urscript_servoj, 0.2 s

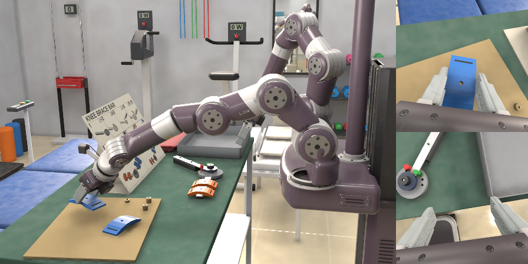R joints 45 -18 52 117 59 20 80, 319 -354 113, 43 -1 -90, 0 -100 0, 94. L joints 8 41 57 21 47 31 113, 707 194 75, 63 -29 -72, -42 -91 0, 49. Torso joints 668. Base. Camera 89 1379 614, 22 -94 -26, -98 -22 -2
servoj([0.7862, -0.3149, 0.9016, 2.0424, 1.0339, 0.3533, 1.4031]) # right
rq_move(0) # right
servoj([0.1395, 0.7101, 0.9943, 0.3657, 0.8211, 0.5431, 1.9654]) # left
rq_move(123) # left
set_torso([0.668])
set_base([0.000, 0.000, 0.0000])

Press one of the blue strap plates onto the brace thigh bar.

servoj([0.1396, 0.6962, 0.9826, 0.3808, 0.8069, 0.5524, 1.9820]) # left
rq_move(144) # left
set_base([0.000, 0.000, -0.0004])
